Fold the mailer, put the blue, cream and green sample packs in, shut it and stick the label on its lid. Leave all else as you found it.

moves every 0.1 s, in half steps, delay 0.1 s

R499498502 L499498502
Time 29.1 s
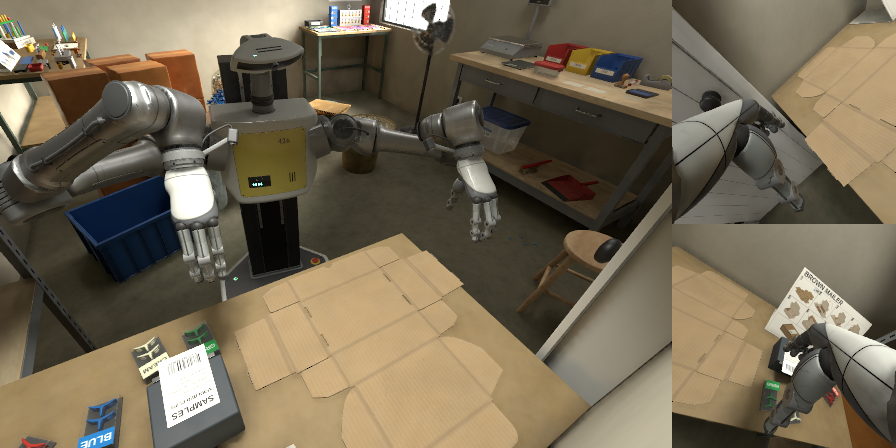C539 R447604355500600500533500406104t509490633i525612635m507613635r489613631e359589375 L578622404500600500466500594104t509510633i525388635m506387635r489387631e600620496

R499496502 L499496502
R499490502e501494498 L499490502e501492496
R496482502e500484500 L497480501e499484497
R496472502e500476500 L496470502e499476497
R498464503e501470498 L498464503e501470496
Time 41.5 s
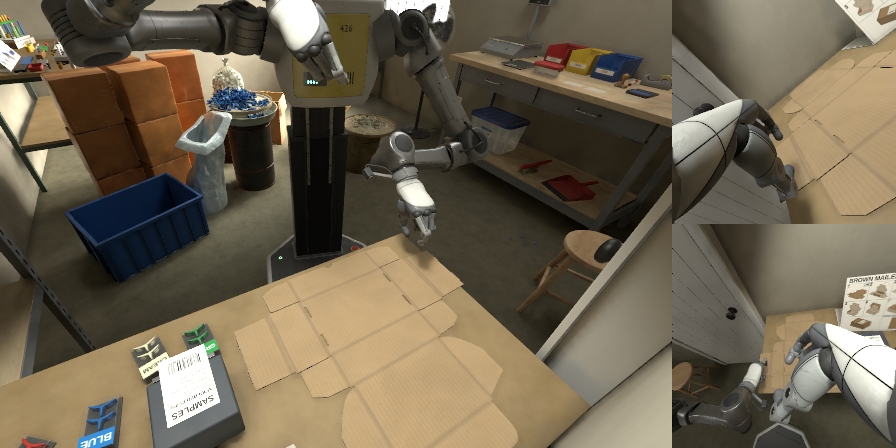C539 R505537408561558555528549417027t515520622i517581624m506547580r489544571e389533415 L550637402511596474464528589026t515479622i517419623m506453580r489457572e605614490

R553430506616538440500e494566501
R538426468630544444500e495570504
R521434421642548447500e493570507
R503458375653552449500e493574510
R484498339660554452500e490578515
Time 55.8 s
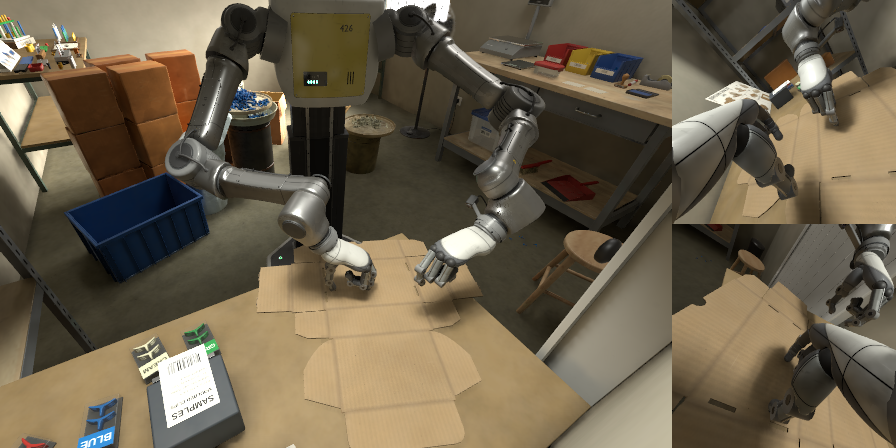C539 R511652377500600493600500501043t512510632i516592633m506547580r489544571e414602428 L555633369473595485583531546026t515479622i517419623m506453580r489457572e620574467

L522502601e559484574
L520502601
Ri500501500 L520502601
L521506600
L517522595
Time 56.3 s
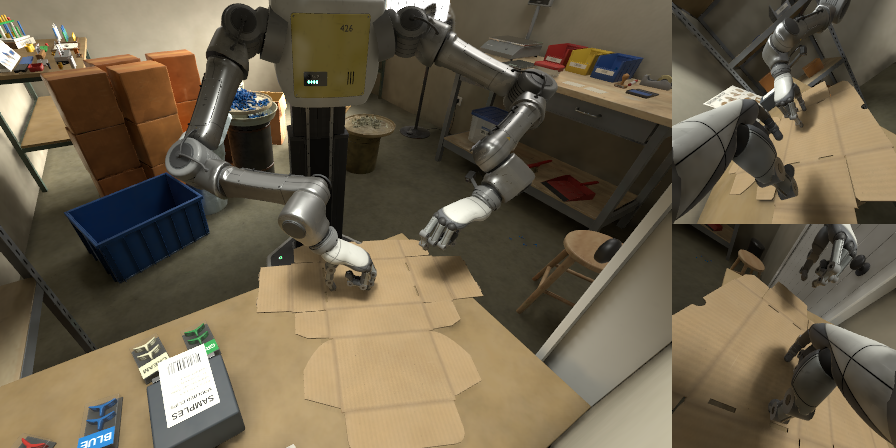C539 R512652377500600493600500501043t512510632i516592633m506547580r489544571e414602428 L561633397473595484583531546026t515479622i517419623m506453580r489457572e636569489

L510542588
L502564570e507518540
L495576552
L493550529
L496516509
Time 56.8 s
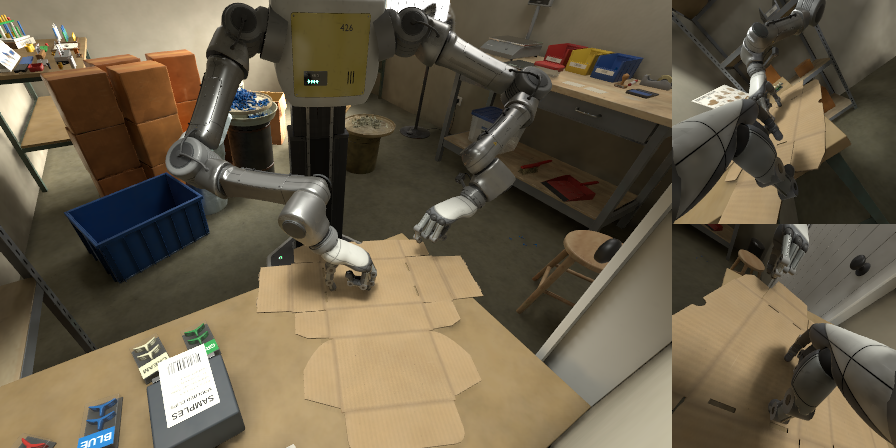C539 R512652377500600493600500501044t512510632i516592633m506547580r489544571e414602428 L563648413472595485583531546026t515479622i517419623m506453580r489457572e638573500

hold
Rt500500499
L497500501
Ri500499500 L497510501
L496522502
L496526502
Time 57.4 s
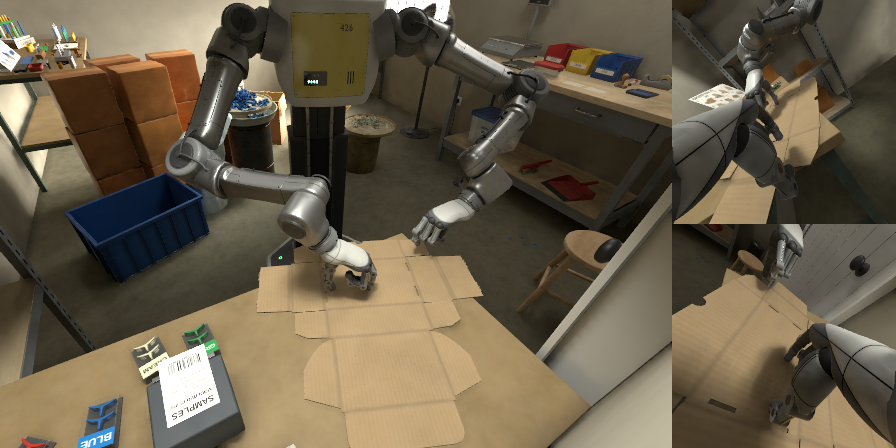C539 R512652377501600493600499501044t512509631i516592633m506547580r489544571e414602428 L562651413472595485583531546026t515479622i517419623m506453580r489457572e637575500

Rt500501501 L494522501
Ri501499501 L484512499
L473504497
Rt500501500 L479500498
L490496501t500499500
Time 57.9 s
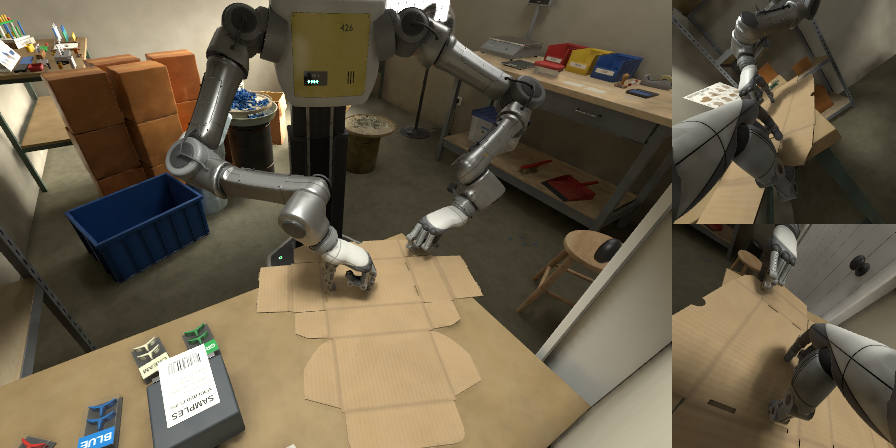C539 R512652377501600493600499501044t512509632i517591633m506547580r489544571e414602428 L559655413472595485583531546030t514482622i517419623m506453580r489457572e635578498

Ri500501500 L496486499t501497500
L496474499
L491462499t501495499
Rt500502500 L487456498e507474490
L479456498t501494499
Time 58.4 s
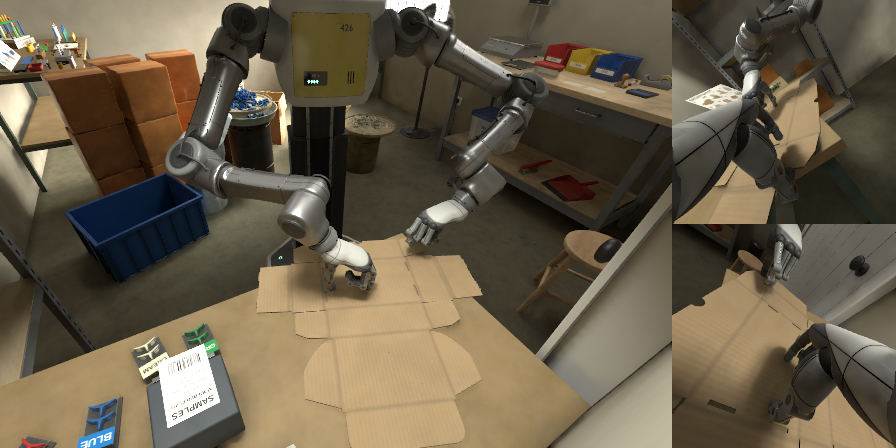C539 R512652377501600493600499501044t512509632i517592633m506547580r489544571e414602428 L558648413473595485583531546029t514481622i517419623m506453580r489457572e637574497

L475458498
Ri499501499 L468464498500500500500t501495500
L460468495
Rt500501499 L451474494
L444482494
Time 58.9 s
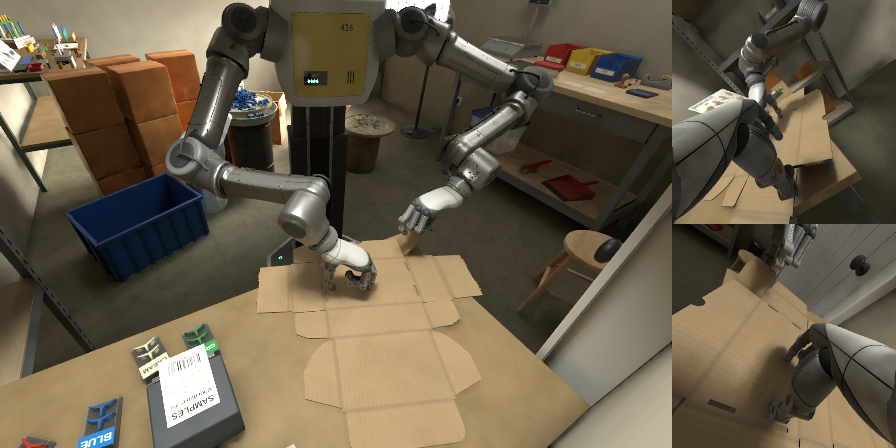C539 R511652377500600493600500501044t512510632i516593632m506547580r489544571e414602428 L549638412473595485583531546026t515478621i517419623m506453580r489457572e637572494

L442496493
Ri500499501 L441508492t500499501
Ri501499501 L448522495
L454532496t500500501
L459540497t500501500
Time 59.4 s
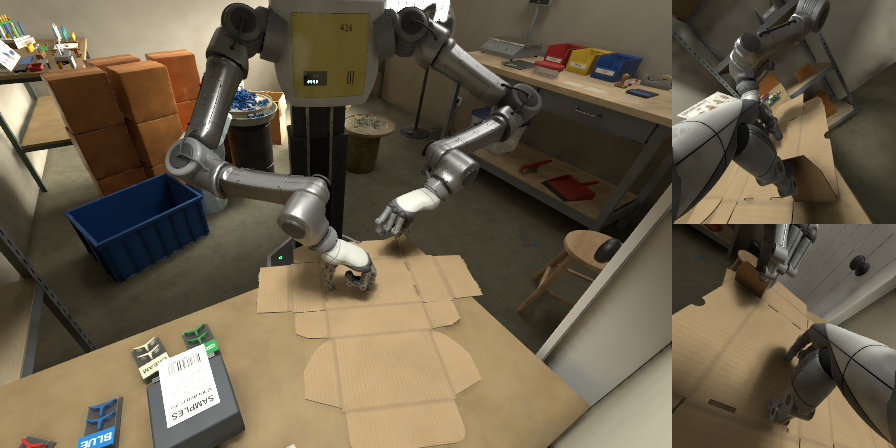C539 R511652377501600493600499501044t512510631i516593633m506547580r489544571e414602428 L535642410473595486583531546024t515476622i517419623m506453580r489457572e629584490

L462544496t500502500
Ri501499500 L468548498
Rt500501500 L478542500t500502500
Rt500501501 L509492504
L541444507
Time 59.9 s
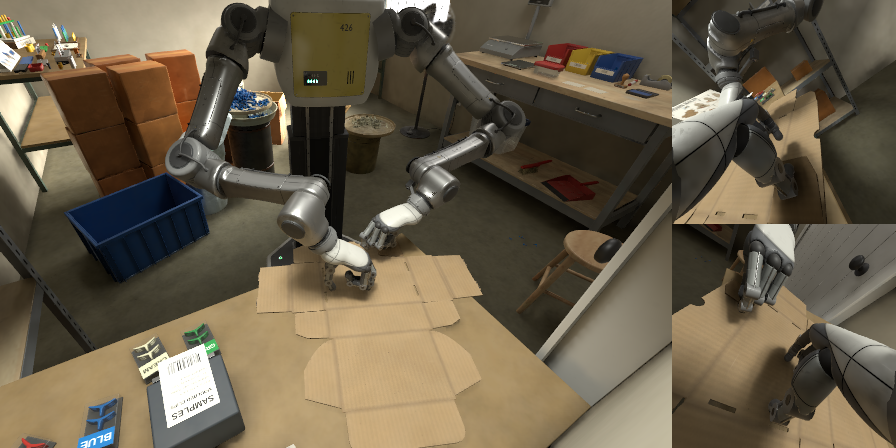C539 R511652377501600493600499500044t512510631i516592633m506547580r489544571e414602428 L530650410473595486583531546026t515479622i517419623m506453580r489457572e624592489

L559422508
Rt500501500 L566426505t500501500
L569444483
L565462456
Ri499500500 L559480431
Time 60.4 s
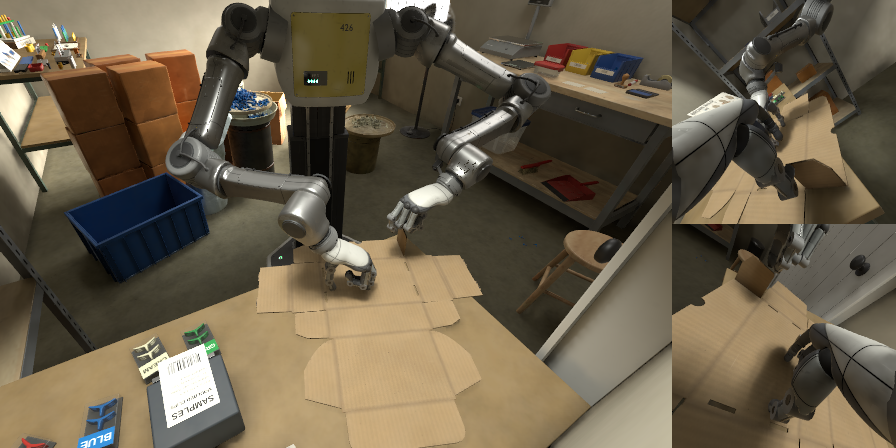C539 R511652377500600493600500501043t512510632i517592633m506547580r489544571e414602428 L547634406473595485583531546027t515480622i517419623m506453580r489457572e635571489

L552492417
L547498414
L545500413
L545498413
L547502414
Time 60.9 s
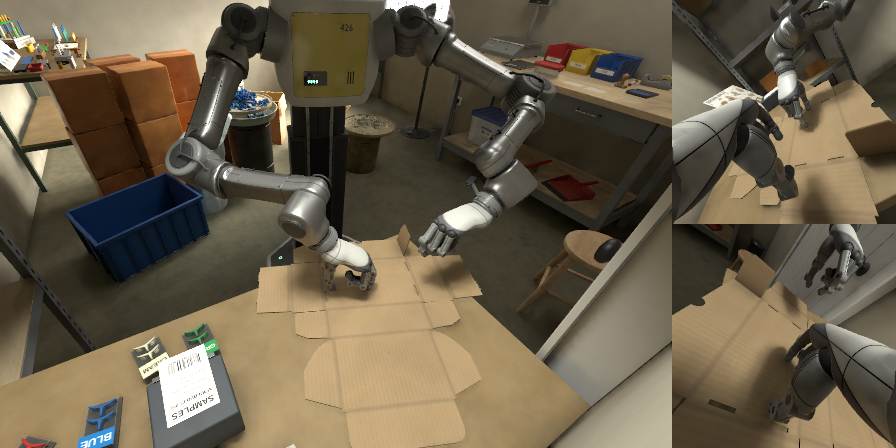C539 R511652377500600493600500501043t512510632i516592633m506547580r489544571e414602428 L561634381472595485583532546027t515480622i517419623m506453580r489457572e628572477

L542520418
L533540424
Rt500500499 L520564437
L509574453e427534443
Ri501501500 L502550475e453518462
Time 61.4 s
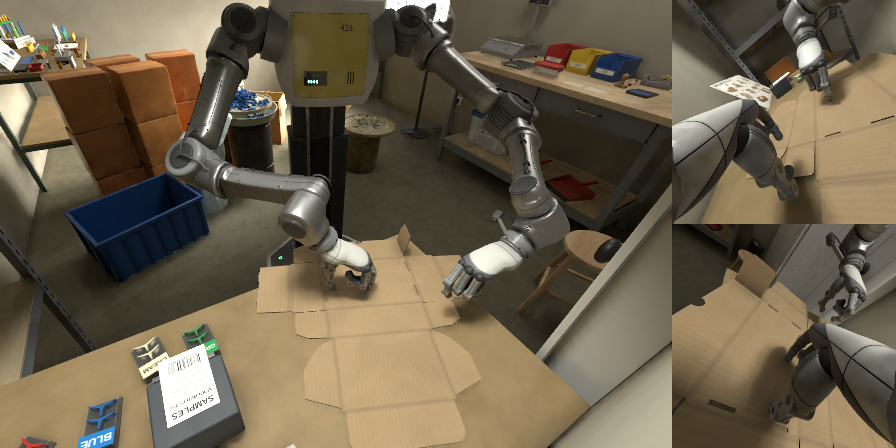C539 R512652377501600493600499501044t512509631i516592633m506547580r489544571e414602428 L569647362471595486583532546027t515480622i517419623m506453580r489457572e611581461

L499516494
L501502503
hold
Rt500501501 L499502502
L496518502
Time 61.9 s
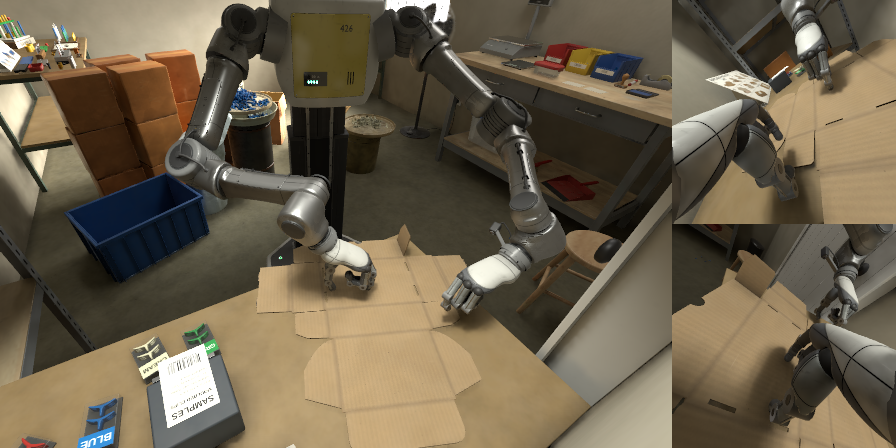C539 R511652377501600493600499500044t512510631i516592633m506547580r489544571e414602428 L569649361473595485583531546027t515480622i517419623m506453580r489457572e610582460

Ri500500501 L493534503500498500500
L483526501
Ri500499500 L475506498
L478504500t500500501
L490502501
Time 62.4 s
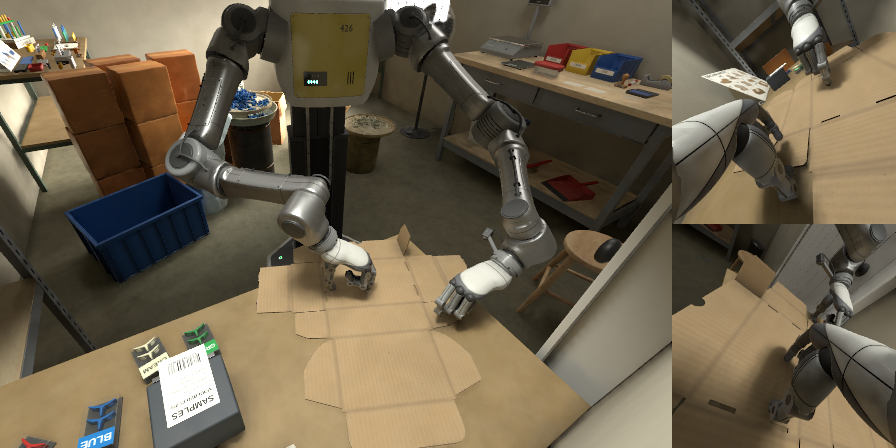C539 R511652377501600493600499501043t512510632i517592633m506547580r489544571e414602428 L566653361473595485583531547029t514482621i517419623m506453580r489457572e607584459

L492490502
L492474502t501497501
Ri499500500 L487458501
L478452500t501495500
Ri499501500 L472454499t501494500e509474494
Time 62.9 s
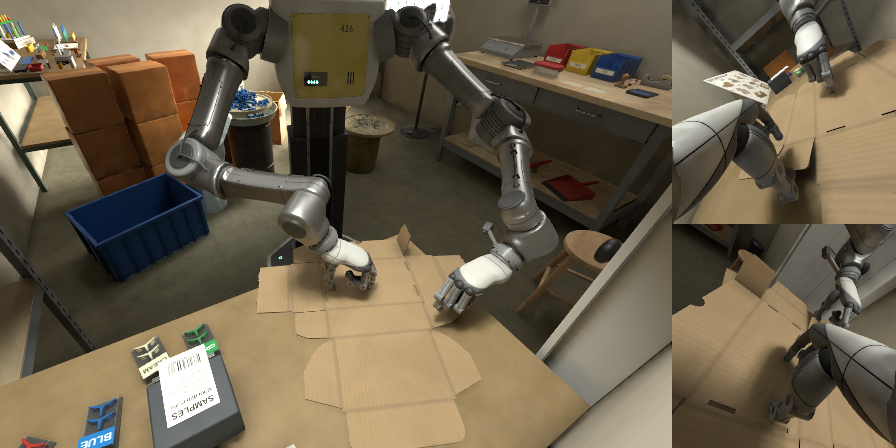C539 R512652377500600493600500501043t512510632i516592633m506547580r489544571e414602428 L564646361473595485583531547030t514483623i517419623m506453580r489457572e610581460

Rt500500499 L464458496
L454464494t501493499
L446472495
Ri501501500 L437486494t501493499
L433500492
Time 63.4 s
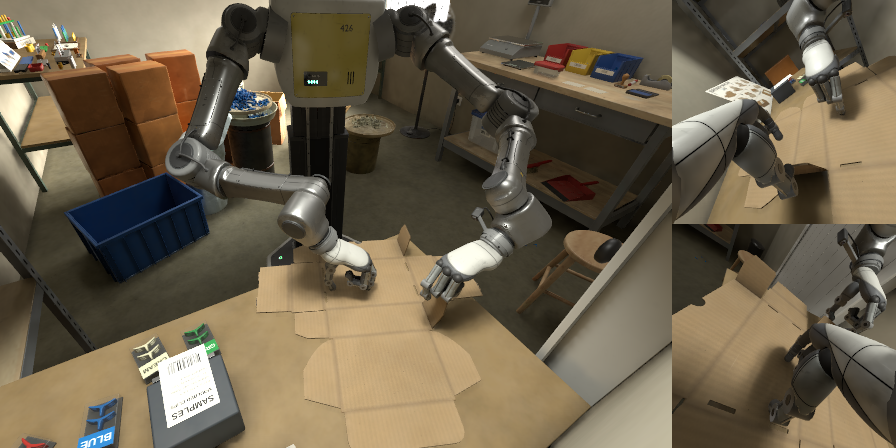C539 R511652377501600493600499501044t512509631i516592633m506547580r489544571e414602428 L552638359473595485583531547024t515476622i517419623m506453580r489457572e610576457

L441514492t500499500
Rt500501501 L446528495e465514480
Ri501500500 L453538495t500501501
Rt500500501 L457544496t500502501
Ri500499500 L463552498
